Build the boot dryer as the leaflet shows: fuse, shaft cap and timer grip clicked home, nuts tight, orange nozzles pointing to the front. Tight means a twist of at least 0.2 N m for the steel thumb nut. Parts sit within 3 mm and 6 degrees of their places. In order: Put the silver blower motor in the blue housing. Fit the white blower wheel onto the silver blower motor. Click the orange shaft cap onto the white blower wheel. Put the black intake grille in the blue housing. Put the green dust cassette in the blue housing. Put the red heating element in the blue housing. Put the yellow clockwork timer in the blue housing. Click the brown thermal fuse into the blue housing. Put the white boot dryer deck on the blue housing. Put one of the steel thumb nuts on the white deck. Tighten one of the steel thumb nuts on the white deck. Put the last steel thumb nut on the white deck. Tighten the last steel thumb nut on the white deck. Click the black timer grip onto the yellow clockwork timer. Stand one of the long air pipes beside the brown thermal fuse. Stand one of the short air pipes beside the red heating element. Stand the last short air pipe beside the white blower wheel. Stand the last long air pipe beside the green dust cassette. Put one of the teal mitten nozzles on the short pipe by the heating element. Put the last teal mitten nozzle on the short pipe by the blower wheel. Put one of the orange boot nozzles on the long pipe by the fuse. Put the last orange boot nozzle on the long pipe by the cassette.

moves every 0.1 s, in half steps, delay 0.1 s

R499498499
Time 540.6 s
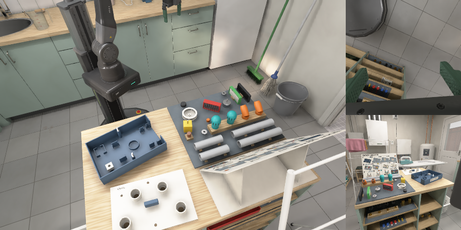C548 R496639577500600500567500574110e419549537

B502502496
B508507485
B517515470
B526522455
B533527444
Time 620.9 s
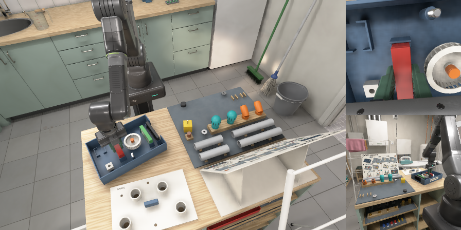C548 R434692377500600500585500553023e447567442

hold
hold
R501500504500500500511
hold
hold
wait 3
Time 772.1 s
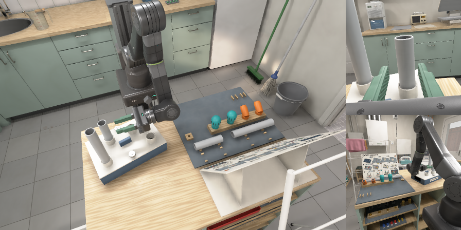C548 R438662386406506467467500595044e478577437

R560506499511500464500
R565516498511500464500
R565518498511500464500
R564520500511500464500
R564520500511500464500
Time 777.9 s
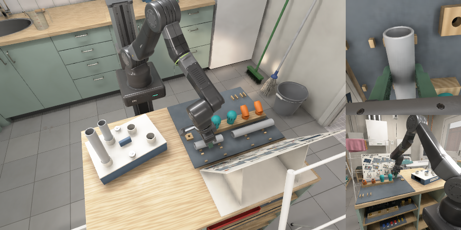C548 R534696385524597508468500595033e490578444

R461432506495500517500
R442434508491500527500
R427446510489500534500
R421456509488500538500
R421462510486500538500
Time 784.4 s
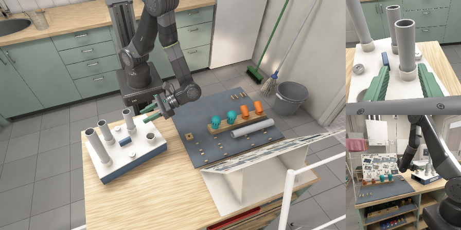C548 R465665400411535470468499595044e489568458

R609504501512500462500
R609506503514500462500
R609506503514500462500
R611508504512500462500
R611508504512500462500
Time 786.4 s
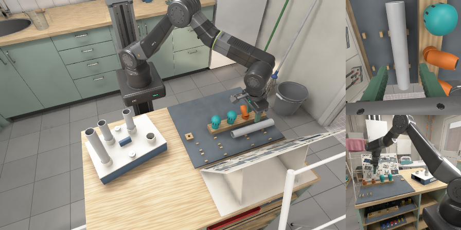C548 R584676403520598507467500594048e511583460

R500524500
R496508499501500498500
hold
hold
hold
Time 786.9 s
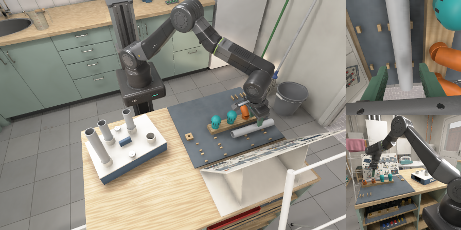C548 R587682403524597508468500595048e513586458

hold
R496498501
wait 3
R507526504
R516552508
R513560505
R503550503
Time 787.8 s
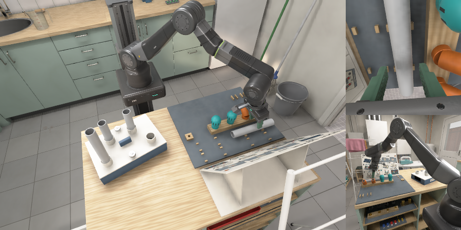C548 R589688404524597508468500595048e515589457

R498538501
R498526501
R498512501
hold
hold
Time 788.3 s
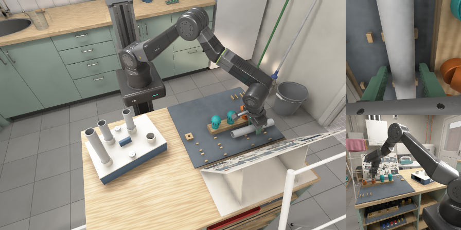C548 R589698404524597508468500595048e518593456

R498498501500500500471
hold
hold
hold
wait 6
R498482501
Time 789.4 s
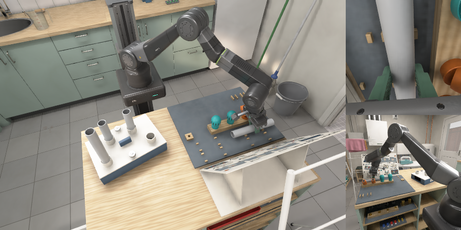C548 R589698404524597508468500595033e518593456

R498464501
R496438501
R494420500
R482404497498500506500
R470398496497500510500
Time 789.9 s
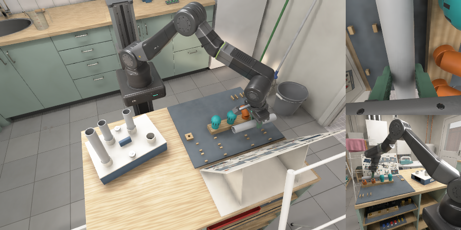C548 R589686404524597508468500595033e515588458

R450404493494500517500
R430414490492500523500
R413434486490500530500
R401452483489500534500
R397470484489500536500
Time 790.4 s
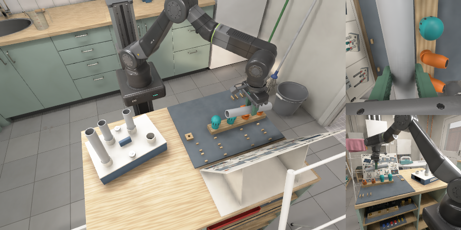C548 R574663402507600502468500595033e506577462

R395480483489500536500
R395488483488500538500
R395492483486500538500
R397494484487500536500
R395492483489500536500
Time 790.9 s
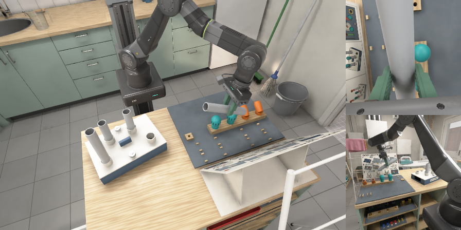C548 R547658397475596491468500595033e501572464

R395490483488500538500
R397492484488500538500
R397490484489500536500
R397490484487500536500
R397490484487500536500
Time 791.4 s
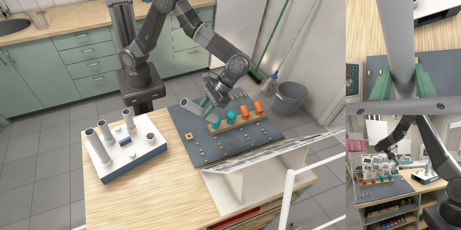C548 R520656392445582482468500595033e496569464

R399490484489500536500
R399488484488500538500
R399486484488500538500
R401486485489500536500
R402488487489500534500
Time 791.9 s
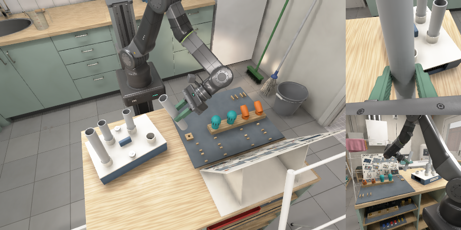C548 R494653387422556474468500595033e492568461

R408488487488500532500
R418488489488498530500
R438490492492498525500
R458492495495500517500
R478496498
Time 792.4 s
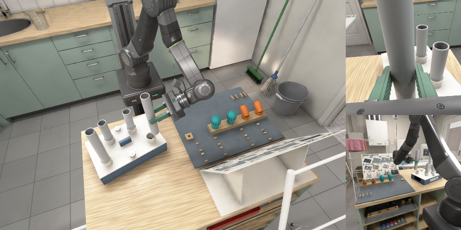C548 R472650383410529469467500595033e487569455

hold
R498498501
hold
R498500501
R498512501498500499500
R496524501498500501500
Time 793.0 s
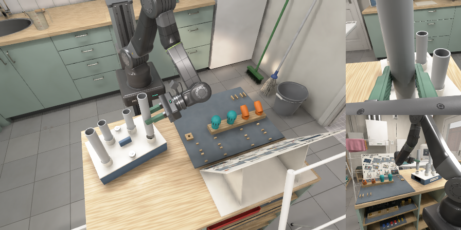C548 R469649383409526469468500595033e487569454

R496524501
R498518501
R498514501
R498512501
hold
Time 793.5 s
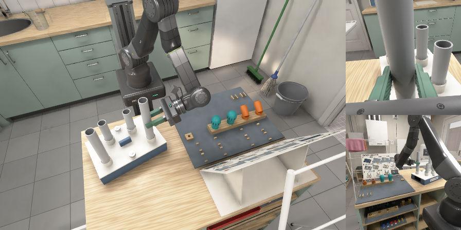C548 R468655383408525469468500595033e489572451

R498502499
R498500501498500499500
hold
hold
R498514499
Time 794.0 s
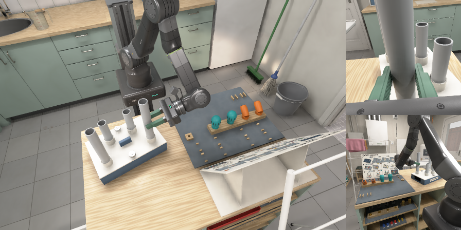C548 R468656383408525469468500595033e489573451

R498532499
R498532499
R498522501
R498510501
hold
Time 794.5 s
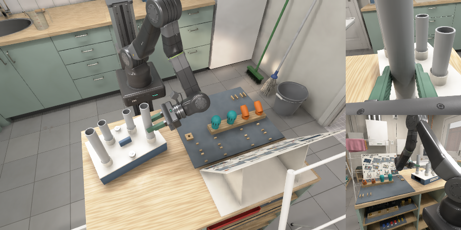C548 R468662383408525469468500595033e491576448

R498504499
hold
R498504499499500498511
R498502501
R498498499
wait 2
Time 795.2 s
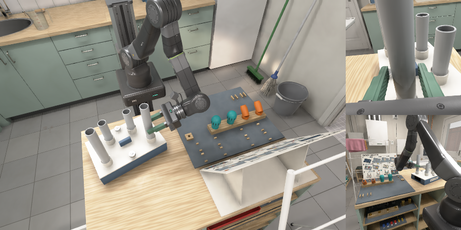C548 R468662383408525469468501595044e491576448

R497498503500500500500
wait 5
R499498502
hold
R499500502
hold
hold
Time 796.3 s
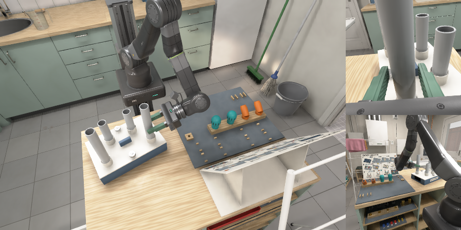C548 R468662383408525469468501595044e491576448

R539492516
R577486528501500498500
R579476531503506488500
R556472525507514475514
R544484522509518467500
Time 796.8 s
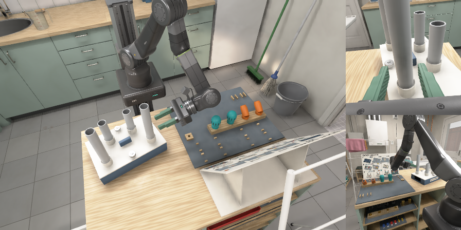C548 R481659387409529470469501595044e496575453

R548500523509518467500
R550512521509518467500
R552516522507518467500
R552516522505518464500
R552514522503518464500
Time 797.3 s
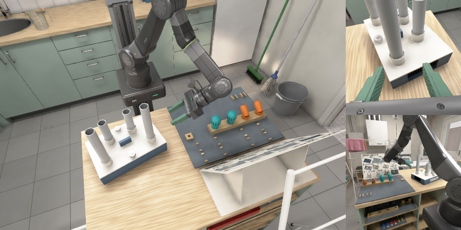C548 R494660393418557488486500599058e496573458

R552514522503520466500
R554514522501520465500
R555514520499518465500
R555512520499518465500
R555514520499518465500
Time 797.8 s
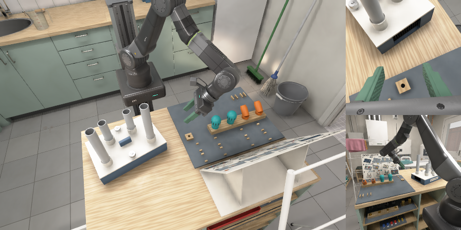C548 R510664398440580501503501600058e495571460

R555514518497518464500
R556512516495518464500
R556510516494518466500
R555510518494518466500
R556510516493518465500
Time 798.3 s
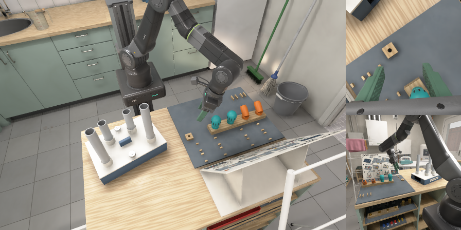C548 R525668403469595506520501598058e493568463

R552508515490518466500
R548508514491516471500
R536504511493512478500
R523502506496508484500
R512500503496504491500
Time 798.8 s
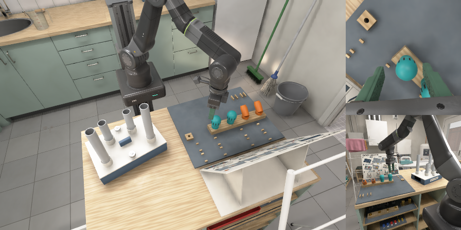C548 R539671407496600501535500594058e490564467

hold
hold
hold
R507518498
R518540494
